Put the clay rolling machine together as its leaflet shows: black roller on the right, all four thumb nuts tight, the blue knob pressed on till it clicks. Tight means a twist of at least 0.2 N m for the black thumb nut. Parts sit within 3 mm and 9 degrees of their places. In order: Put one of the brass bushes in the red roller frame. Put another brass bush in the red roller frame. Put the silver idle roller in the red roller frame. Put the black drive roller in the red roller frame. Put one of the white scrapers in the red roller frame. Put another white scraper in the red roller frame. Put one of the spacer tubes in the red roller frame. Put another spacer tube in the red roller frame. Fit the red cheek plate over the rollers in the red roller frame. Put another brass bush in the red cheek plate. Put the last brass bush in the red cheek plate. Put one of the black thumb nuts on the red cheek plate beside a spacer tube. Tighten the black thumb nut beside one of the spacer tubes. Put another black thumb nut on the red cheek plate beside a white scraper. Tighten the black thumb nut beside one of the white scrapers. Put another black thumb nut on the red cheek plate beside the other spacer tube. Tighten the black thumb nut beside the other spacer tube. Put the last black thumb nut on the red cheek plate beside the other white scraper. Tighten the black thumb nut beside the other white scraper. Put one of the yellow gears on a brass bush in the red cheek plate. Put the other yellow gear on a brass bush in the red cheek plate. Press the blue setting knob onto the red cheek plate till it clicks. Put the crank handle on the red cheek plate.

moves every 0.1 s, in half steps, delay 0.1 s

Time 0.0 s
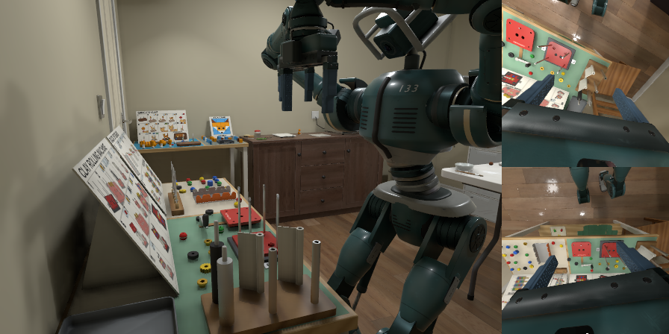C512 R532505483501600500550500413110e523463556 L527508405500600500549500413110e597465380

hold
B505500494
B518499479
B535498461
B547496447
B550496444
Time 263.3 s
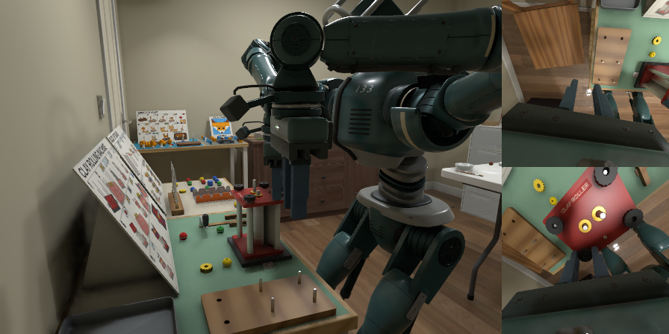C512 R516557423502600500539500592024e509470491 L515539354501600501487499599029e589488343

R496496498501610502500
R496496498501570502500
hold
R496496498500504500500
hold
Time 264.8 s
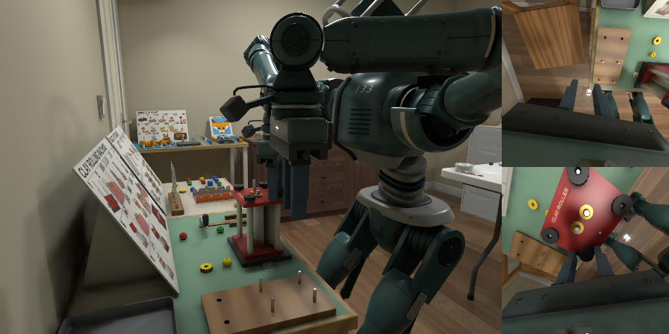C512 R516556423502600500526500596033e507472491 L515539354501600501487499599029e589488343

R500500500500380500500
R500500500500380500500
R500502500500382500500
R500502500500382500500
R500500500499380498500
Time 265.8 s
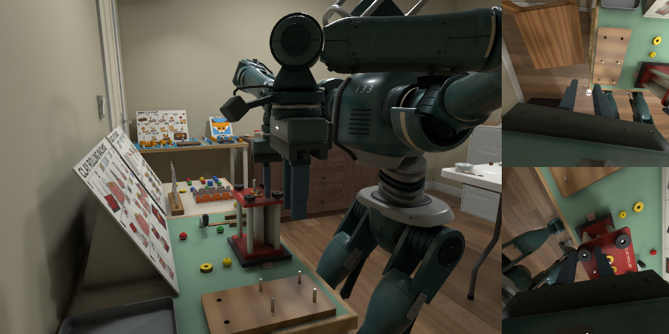C512 R515556423501600500406501465033e499486494 L515540354501600501487499599029e589488343

R500500500499380498500
R502500499499382498500
R502502499500388500500
R501502502500428500500
hold
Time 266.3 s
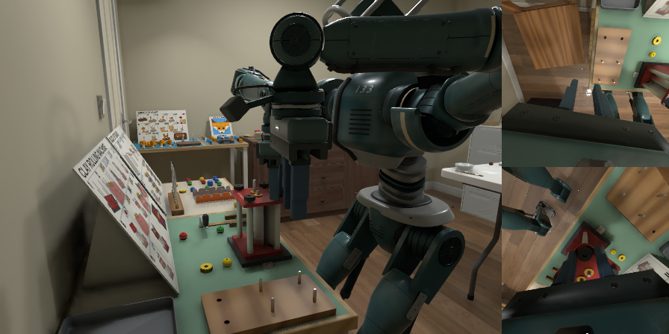C512 R516557423501600500475500403033e497492495 L515539354501600501487499599029e589488344

hold
hold
R500500500500500500467
hold
hold
hold
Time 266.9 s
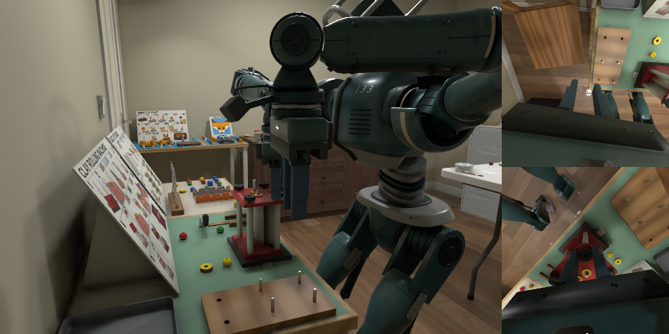C512 R516557423502600500476500403024e497492495 L515539354501600501487499599029e589488344

R499500498500526500500
R499500498500574500500
R499500498501608502500e508476497
R499500498501620502500
R499500498501620502500
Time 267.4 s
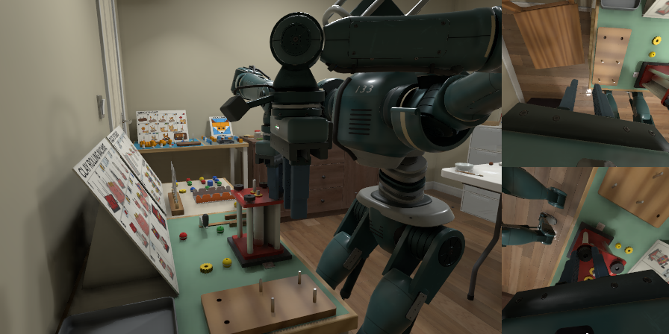C512 R516557423502600500428501430024e498488495 L515539354501600501487499599029e589488344

R499498498500620500500
R499498498500622500500
R499498498501622502500e513472494
R498498497501622502500
R498498497501622502500
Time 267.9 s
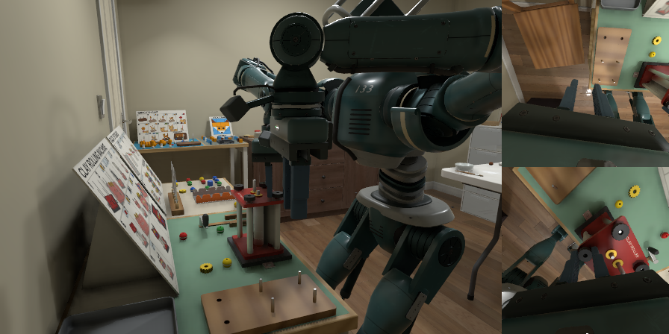C512 R516557423502600500405502532024e501482494 L515539354501600501487499599029e589488343

R498498497499620503500
R496498498499620503500e519466492
R496498498501620502500
R496498498501620502500
R496498498501622502500
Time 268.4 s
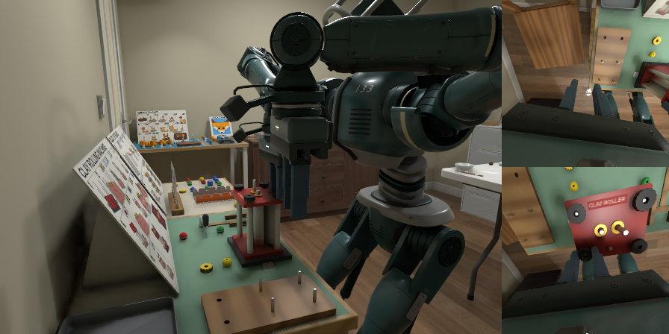C512 R516557423502600500486500599024e505475492 L515539354501600501487499599029e589488343

R496498498501620502500
R499498498501622502500
R501498497500622500500
R499496496498596501500
R498498497498550501500
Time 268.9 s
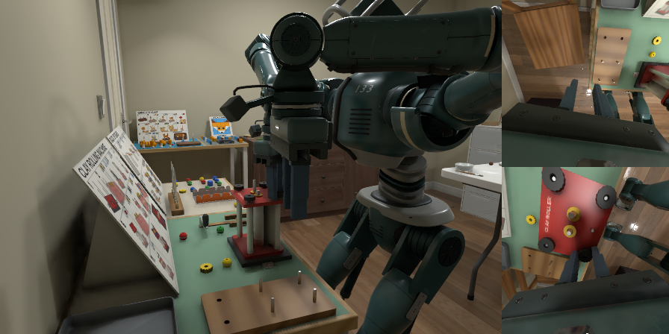C512 R516557423502600500580498560025e511468490 L515539354501600501487499599029e589488343

hold
hold
R496498498500502500510
R496498498500502500509
hold
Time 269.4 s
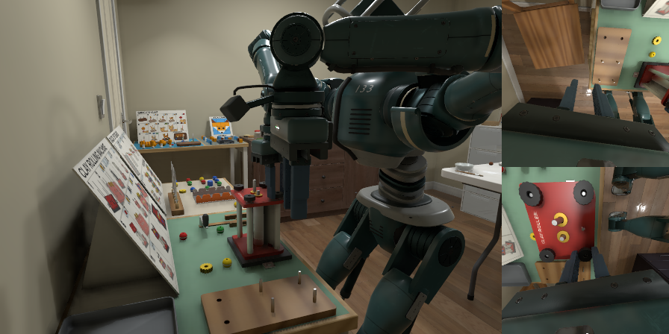C512 R515557423502600500587499549031e512467489 L515539354501600501487499599029e589488343

hold
hold
hold
R501484502 L490510514500502500509
R499468506500498500500 L476522530500506500500
R487452520500492500500 L460538552500510500500
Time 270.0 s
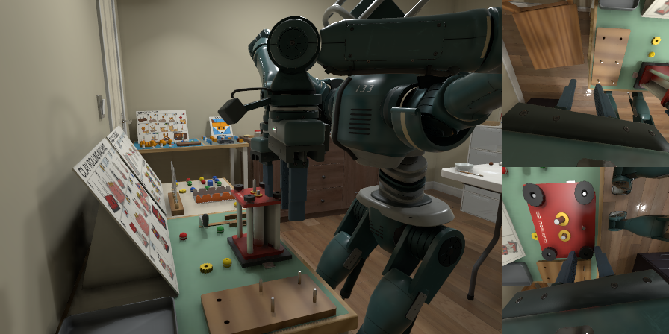C512 R515553423501600500587499549033e512466491 L513542356501600501488499599038e587487344

R476444540500484500500 L449550569500514500500
R461452564500476500500 L442556579500514500500
R450468581500470500500 L440558580500514500500
R445484591500466500500 L439560583500516500500e418506535
R444492594502464499500 L440558580499514503500e419506541
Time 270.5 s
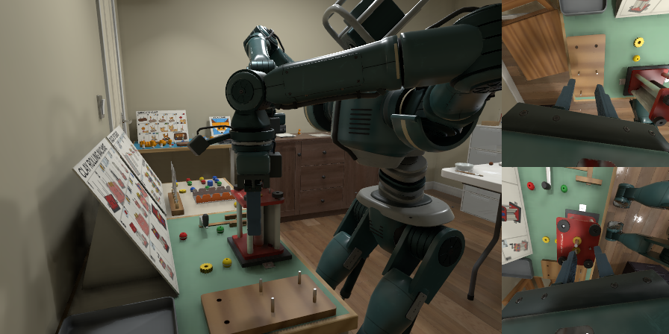C512 R505543441501600499574500568033e507461511 L498556376502600500502500600038e567488351

R444496597502462499500e480506594 L440558580499514503500
R444496597500462500500 L440558580501516502500
R443496595500464500500 L440558580500516500500
R443498595502464499500 L442560576500514500500
R443498595503464501500 L448568570501512502500
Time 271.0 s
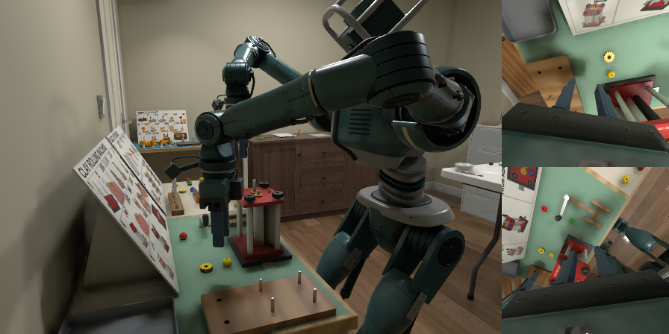C512 R490542466502600499546500589033e503465536 L482572398502600500515500599038e545495365

R444496594501464502500 L456574557501510502500
R444496597500464500500 L468564542499508503500
R444498597502464499500 L479546526499506503500
R446498593502464499500e515524567 L490524511
R451496582501466502500e516520554 L498508501
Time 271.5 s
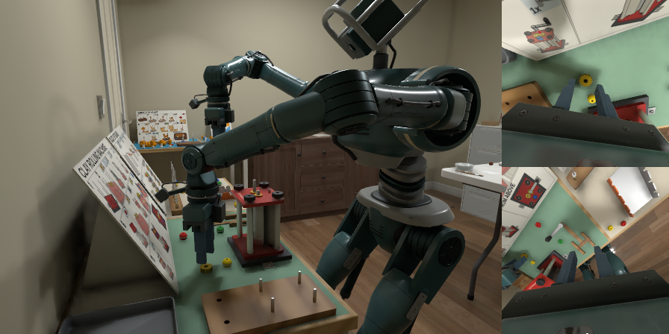C512 R475542491502600500515500599033e505473558 L475586408501600500522500598038e536504375

R462496563501474502500e512518540
R475498543501484502500e508512523
R489500519500492500500
hold
R500500500
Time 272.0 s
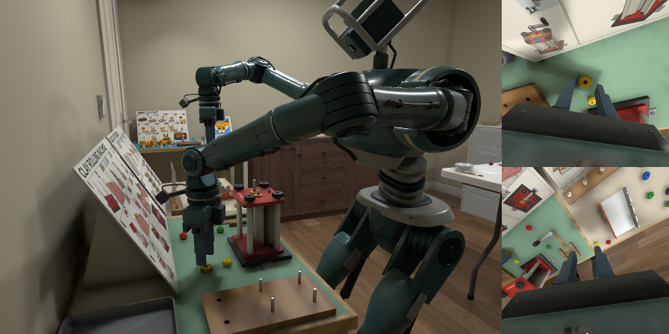C512 R469541501501600500501500600033e507475564 L475586408500600500521500598038e536504374

hold
L500502500
L500508500
L500514500
L502522499
L503526501
L503524501
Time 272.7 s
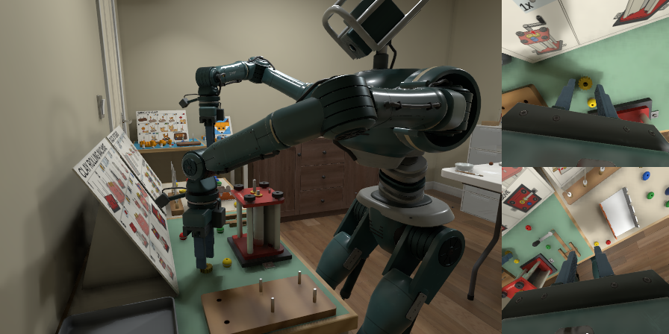C512 R469541501501600500501500600033e507475564 L475590408500600500521500598038e536506375

L500516500
hold
L500502500
hold
hold
L500500500499500498462
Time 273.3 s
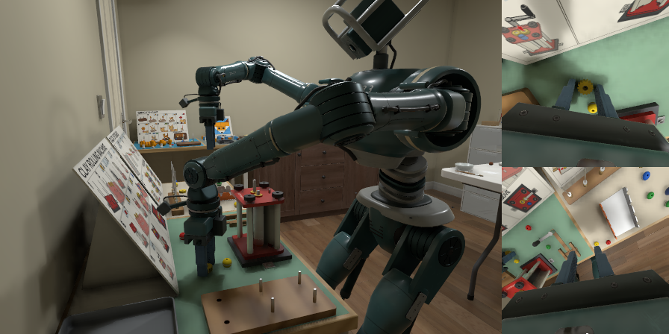C512 R469541501501600500501500600033e507475564 L475593408500600500521500598038e536508375

hold
hold
hold
hold
hold
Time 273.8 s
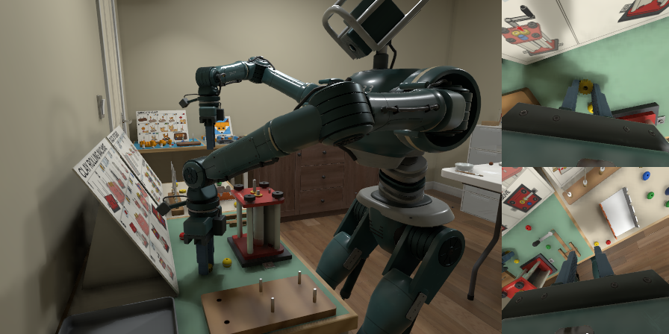C512 R469541501501600500501500600033e507475564 L475593408501600500521500598024e535508375

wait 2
L500482500
L501460502
L506430506500504500500e511452491
L513408513502508499500
L524396522502514499500
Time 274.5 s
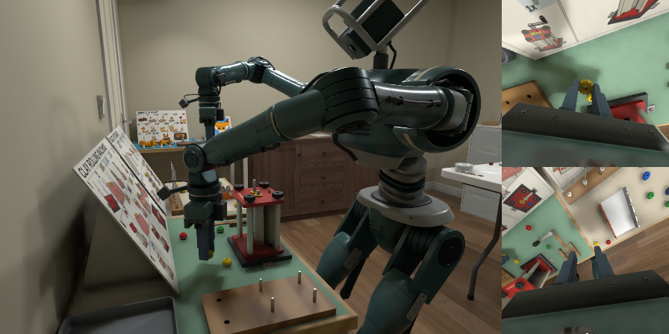C512 R469541501501600500501500600033e507476564 L476579409501600500524500597024e537499374

L534396533500520500500
L540402539499524498500
L546406544499528498500
L554416553501532497500
L562430562502536499500
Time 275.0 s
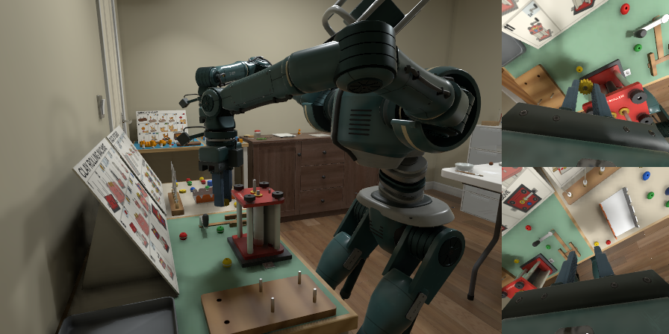C512 R469541501501600500501500600033e507476564 L488554420501600499546500589024e543485371

L567450566502540499500
L565466563499538498500e505470511
L549484549499528498500e499478513
L530498531502518499500
L513504513
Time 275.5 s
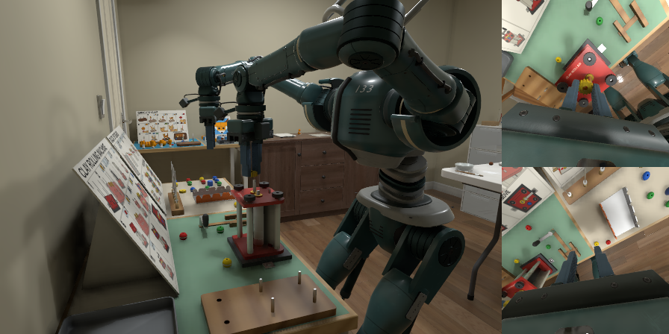C512 R469541501501600500501500600033e507475564 L502546434501600499569500572024e544479373

hold
L498500501500500500500
hold
hold
hold
L501502497500498500500
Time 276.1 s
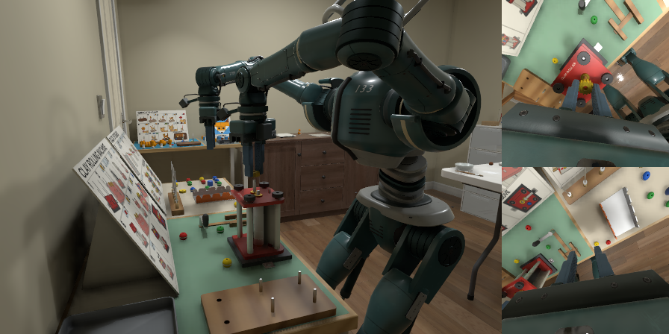C512 R469541501501600500501500600033e507475564 L502546434501600500570500571024e544479373

L501506497
L501510497500498500500
L499514498500498500500
L500514500
L500512500
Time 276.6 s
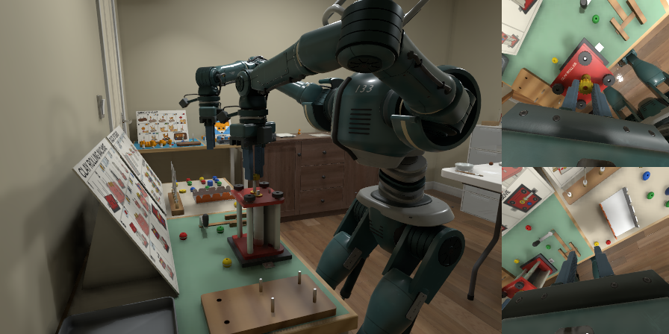C512 R469541501501600500501500600033e507475564 L502549434501600500569500572024e544480373

hold
L500502500
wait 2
L500508500
L500516500
L500524500
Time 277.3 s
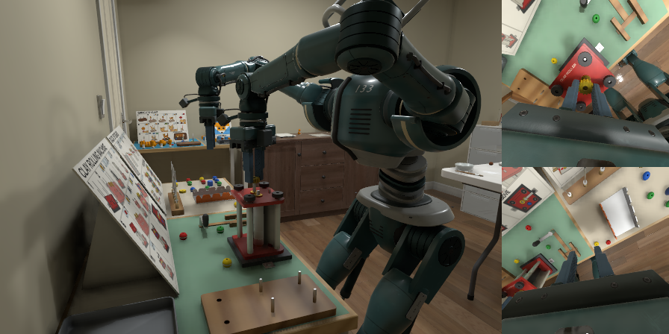C512 R469541501501600500501500600033e507475564 L502551434501600500569499572024e543481373

L500526500
L501522502
L500514500
L500506500
L500502500
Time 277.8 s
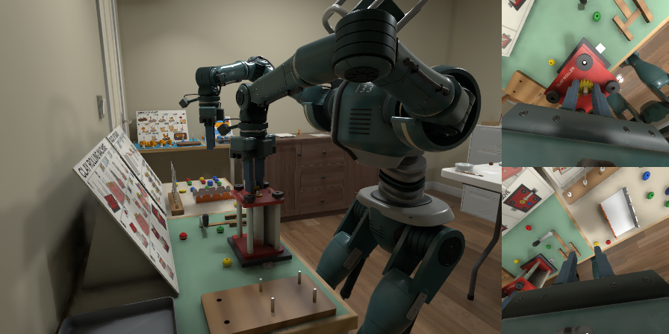C512 R469541501501600500501500600033e507475564 L502556434501600500569499572024e542483373

hold
hold
L500502500500500500510
L500502500500500500509
hold
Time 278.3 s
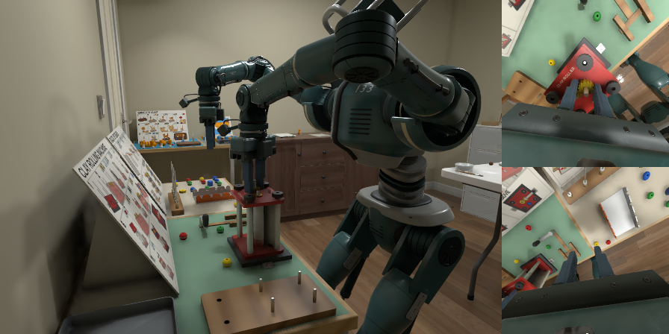C512 R469541501501600500501500600033e507475564 L502556434501600500569500572033e542483373

hold
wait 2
R490506511500502500505 L500480500
R481516526500506500500e498524516 L501460497
R467532548500510500500e498540525 L500440486500494500500
R456544565500514500500 L505436468500486500500
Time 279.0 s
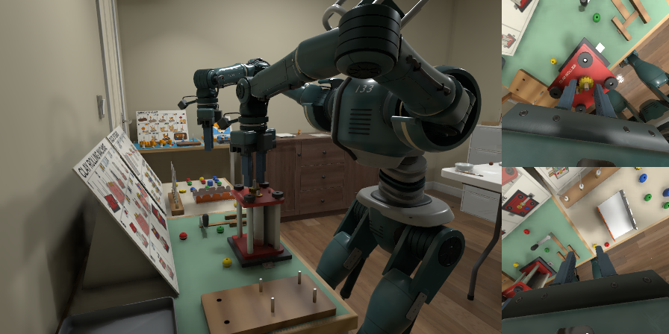C512 R465544506501600500505500600038e507480567 L502548432501600500568500573033e544480372

R448548574500514500500e500546529 L509452437500476500500
R445550577500516500500e501548528 L514476407500466500500
R444554579501516502500 L517490391500460500500e570496440
R443554581501516502500 L519494387500458500500
R444552582501516502500 L521494386499456498500
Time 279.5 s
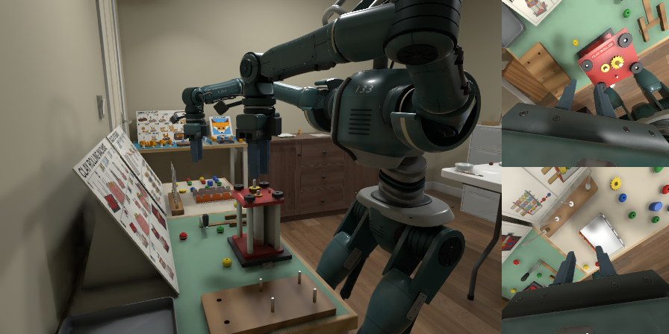C512 R450558526501600500519500598038e507490573 L506541409500600500542500591033e561478358

R444552579501516502500 L518498385499456498500
R444552579501516502500 L517496384500458500500
R445552577500516500500 L518496385500458500500
R449556572500514500500 L518496385499456498500e562516471
R456562560501512502500 L518498388497458499500e555514478
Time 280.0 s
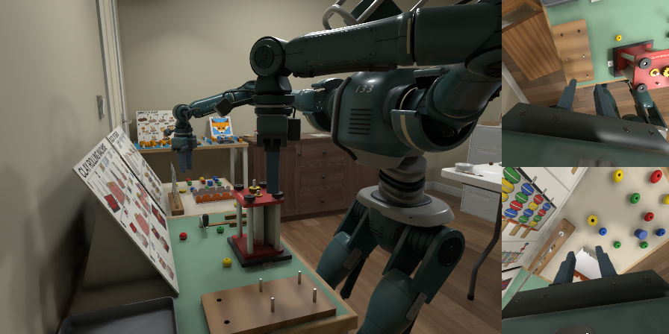C512 R436573547502600500534500594038e503499571 L511540378501600501503499600033e579484347

R470566541501508502500 L518498388497460499500e550518482
R483566521 L519498394500462500500e545518485
R492550505499502503500 L515498416500468500500
R497530499 L509498444499478498500
R500512500 L504498473497490499500
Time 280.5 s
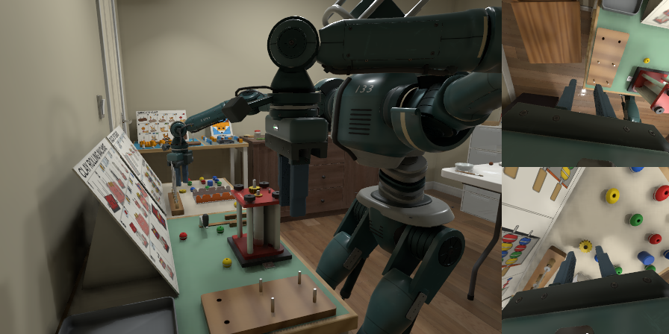C512 R432587554500600500538500593038e500506568 L515540355501600501473499596033e589488344

R500504500
hold
hold
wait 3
R499500498
hold
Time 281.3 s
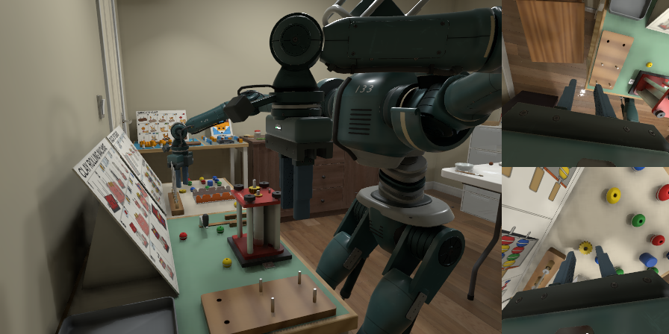C512 R431587553500600500538500593038e500506568 L515539354501600500472500596033e589488343

hold
hold
R500506500
R500514500
R500524500
R500528500
